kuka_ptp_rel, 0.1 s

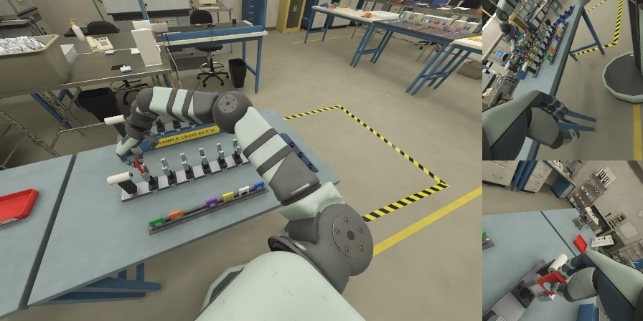R joints 110 10 61 55 35 -43 -92, 616 -6 161, -1 2 -100, 29 96 2, 4, tips 12 31 104, 19 48 105, 5 48 105, -8 36 47. L joints 157 26 -90 115 -65 -47 -100, 197 482 159, -8 9 -99, -61 79 12, 30, tips 13 -18 104, 17 -60 105, 3 -60 105, -11 -61 103. Torso joints 714. Base. Head -41 50. Camera 112 -48 602, 48 -42 -77, -66 -75 0

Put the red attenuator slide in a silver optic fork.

R: PTP_REL {A1 -0.93, A2 1.02, A3 0.83, A4 1.95, A5 -0.47, A6 3.07, A7 1.00}
R: GRIP(0.0)
L: GRIP(29.5)
